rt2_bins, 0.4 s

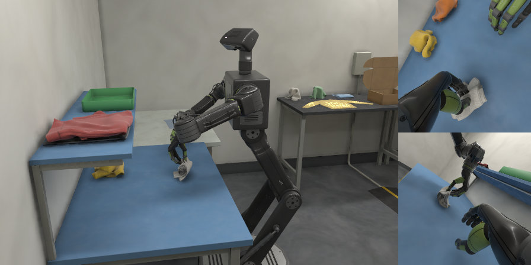R 341 -175 892, 21 44 -87, 36 80 49, 42, tips 15 18 125, 21 75 125, 4 76 125, -13 76 122, -28 78 110. L 333 47 897, -39 16 -91, -84 33 42, 5, tips 17 -39 123, 21 -59 125, 4 -60 125, -13 -55 122, -28 -56 110. Base. Camera 359 1653 1574, -6 -95 -31, -100 7 -1

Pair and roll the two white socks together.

0 128 128 128 128 128 128 143 128 128 128 128 128 128 128 128 128 128 128 128 128 128 128 131 127 130 148 178 130 255 128 128 128 128 128 128 128 128 128 128 128 128 128 128 128 128 128 128
